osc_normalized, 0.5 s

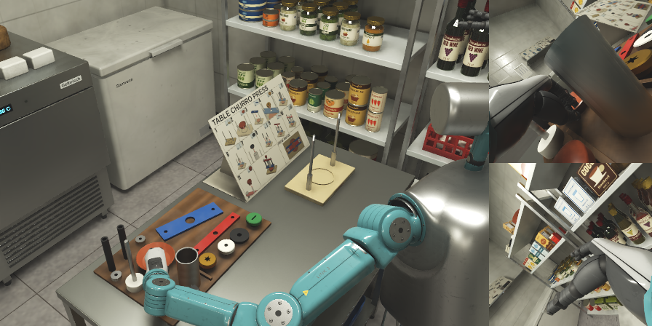R 499 -316 547, 86 50 3, 50 -86 -2, 96, tips 15 -12 123, 21 106 124, 4 106 125. L 415 696 31, 48 -5 -87, -87 9 -48, 3, tips 15 -37 125, 24 -55 127, 6 -55 126. Base. Camera -438 817 991, 74 -33 -59, -41 -91 0

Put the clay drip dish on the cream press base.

[0.000, 0.000, 0.000, 0.000, 0.000, 0.000, -1.00, 0.000, 0.000, 0.000, 0.000, 0.000, 0.000, 0.000, 0.000, 0.000, 0.001, -0.010, 0.139, 0.000, 0.000, 0.000, 1.00, 0.012, -0.101, -0.034, -0.012, 0.053, -0.017, -0.006, 0.044, -0.021, 0.000, 0.000, 0.000]
